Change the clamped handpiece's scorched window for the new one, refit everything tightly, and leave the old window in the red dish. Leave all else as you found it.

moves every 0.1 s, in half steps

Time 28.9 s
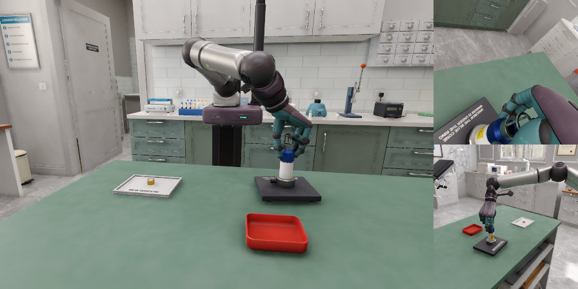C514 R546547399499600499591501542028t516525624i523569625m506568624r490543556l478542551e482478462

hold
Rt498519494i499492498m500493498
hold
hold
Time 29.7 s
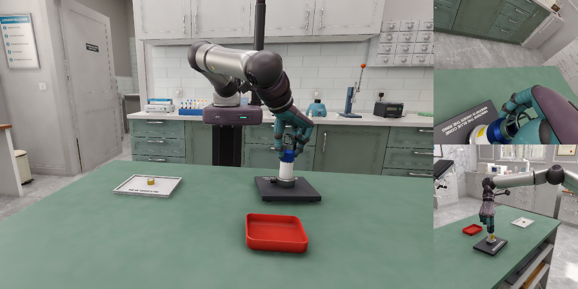C514 R546547399499600499586501552030t516524624i524570625m507569625r490543556l478542551e485480460

R501496504502540498500t500496500i499505500m500505500e462486516
R499498504502564498500t499494500i500506500m500506500r500499504l501498502
R499498504502590498500t499494500i500504500l501497503
R497498503500608500500r500497504l500498505
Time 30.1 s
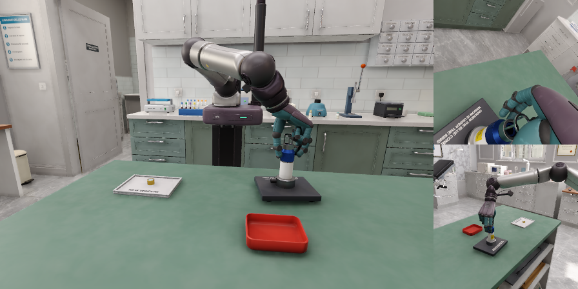C514 R547547400500600500596500527043t515517624i524576625m507575625r490542559l479540553e478476464

R497498503500620500500t500499500r500499505
R497498503500626498500t500501500r500499505l500500503
R497498503498628498500r500500504
R497500503498628498500l501500502
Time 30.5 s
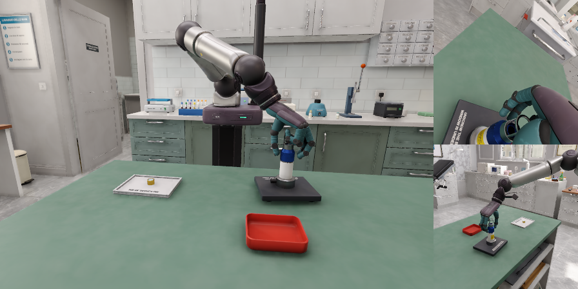C514 R547547400499600501593501464044t515517624i524576625m507576625r490540564l478539557e474460473

R498500502498624500500
R498498502498620500500r500500501l501500502
R496494499496612499500e701396556
R497490497496604499500l500500501
